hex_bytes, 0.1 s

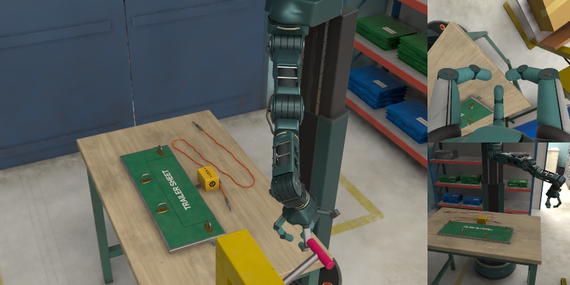R 237 1146 1199, 2 100 -2, -71 0 -70, 28, tips 0 -23 137, 19 11 137, -19 11 137. Base. Camera 2148, 0 56 83, 100 0 0

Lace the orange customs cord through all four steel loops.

7F583A8207FD85E7D1CFE800800800800800800800800800800800800
